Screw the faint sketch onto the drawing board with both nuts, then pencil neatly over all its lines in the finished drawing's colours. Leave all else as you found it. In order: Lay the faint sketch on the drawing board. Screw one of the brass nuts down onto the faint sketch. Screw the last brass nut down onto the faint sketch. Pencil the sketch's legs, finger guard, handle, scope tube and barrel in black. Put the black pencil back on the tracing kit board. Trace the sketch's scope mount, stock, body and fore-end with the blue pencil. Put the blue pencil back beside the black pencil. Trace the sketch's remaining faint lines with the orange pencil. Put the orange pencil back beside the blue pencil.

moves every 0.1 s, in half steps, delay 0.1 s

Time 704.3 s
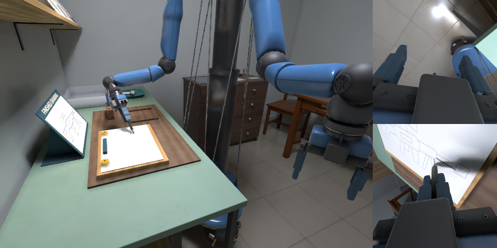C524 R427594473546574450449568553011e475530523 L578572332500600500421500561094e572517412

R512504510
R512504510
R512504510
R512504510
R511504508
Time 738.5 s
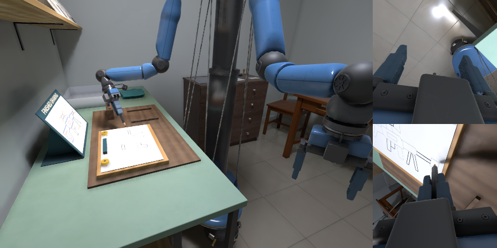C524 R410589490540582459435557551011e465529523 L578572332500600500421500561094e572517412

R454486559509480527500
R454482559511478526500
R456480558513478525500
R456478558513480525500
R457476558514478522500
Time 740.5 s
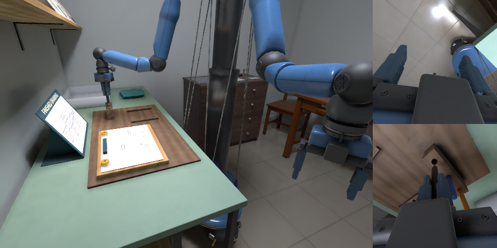C524 R382576529500600500401500513011e461528526 L577572332500600500421500561094e572517412

R509500482498504496500
R518500464495508494500
R528502441490514489500
R537504423486518485500
R541506409485520483500
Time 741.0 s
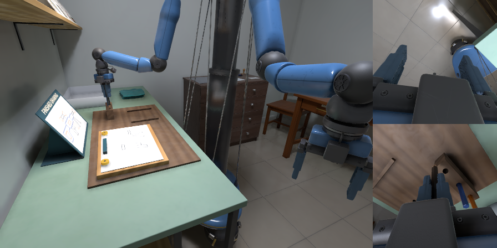C524 R389577514508599492403510524011e463528525 L577572332500600500421500561094e572517412

R546508405486520482500
R548508404486520480500
R548508404486520480500
R546510405486520480500
R545510403488520481500
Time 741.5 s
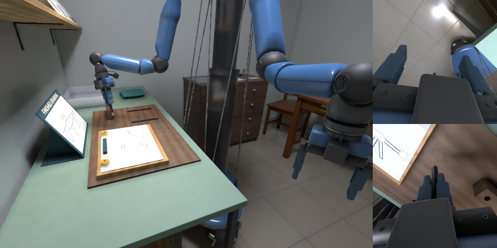C524 R400579490521595478412528538011e465529521 L577572332500600500421500561094e572517412

R545510403490518480500
R545512403487518480500
R544514406487518480500
R544514406490516480500
R544514406492516479500
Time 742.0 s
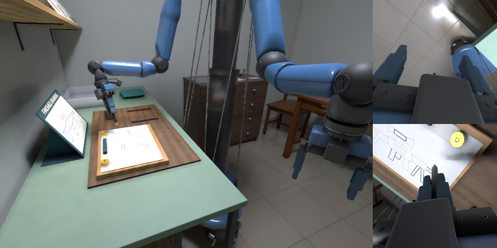C524 R412583464534588466426547548011e465529517 L577572332500600500421500561094e572517412

R544516406492516479500
R543520408492516479500
R540522415492516479500
R532522430492512484500
R523520448494510488500
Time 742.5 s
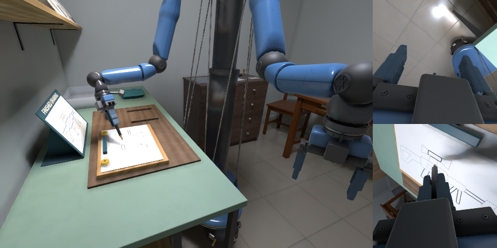C524 R423588441544578455443563553011e462527511 L577572332500600500421500561094e572517412

R513518469495506491500
R506516486497504495500
R502512495
R502508499
R500504500500500500500
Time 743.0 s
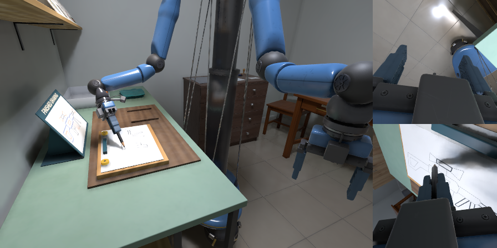C524 R425592436546575452448567553011e461526509 L577572332500600500421500561094e572517412

hold
hold
hold
R500502500
R501506502
R501510502
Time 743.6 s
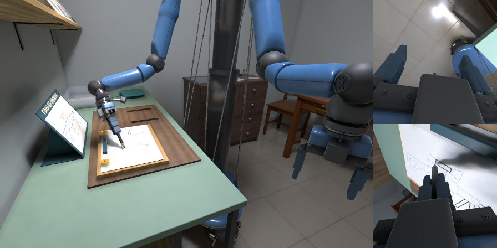C524 R425593436546575452448567553011e460526509 L577572332500600500421500561094e572517412

R500510504
R498506505
R498504510
R497504513503500501500
R496504513
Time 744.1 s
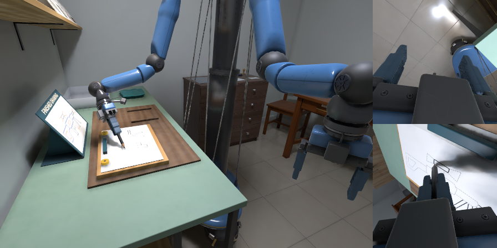C524 R425594437547573451449568553011e460526509 L578572332500600500421500561094e572517412

R496504511
R496504511
hold
hold
hold
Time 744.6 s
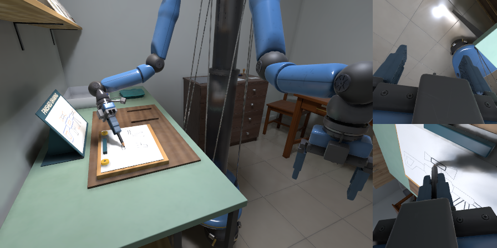C524 R424594439547573451449568553011e460526510 L578572332500600500421500561094e572517412

R498492505504498503500
R495480512504496507500
R482476531504494512500
R470480556505490515500
R461484578505486520500
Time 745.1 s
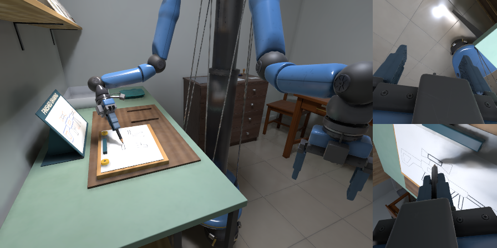C524 R420590448542580456439560552011e462527513 L577572332500600500421500561094e572517412

R454486591506484521500
R451488597508484521500
R451488597511484521500
R451488597511484521500
R452486596511482521500
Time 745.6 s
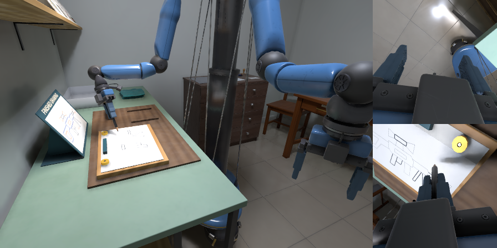C524 R408586472532589467423544546011e464528518 L577572332500600500421500561094e572517412

R452482596511482521500
R453480598510480520500
R453480598512480519500
R453478598513480520500
R455476597514480520500
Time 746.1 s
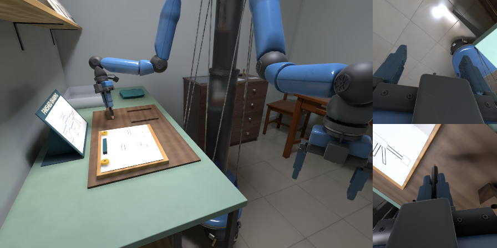C524 R395581498519596481409524534011e463528522 L577572332500600500421500561094e572517412

R455474597514478520500
R457472596516478519500
R459474592516478519500
R466480578514482515500
R472488559511486512500
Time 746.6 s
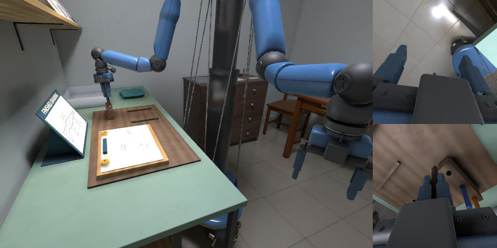C524 R385574523505600496402505518011e461528526 L577572332500600500421500561094e572517412

R481498539509490509500
R490508521505494504500
R496510509
R499508503501500502500
hold
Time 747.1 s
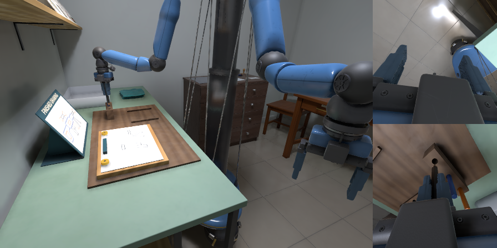C524 R382576529500600500401500514011e461528526 L577572332500600500421500561094e572517412

hold
hold
R499512498
R499526498
R500532500
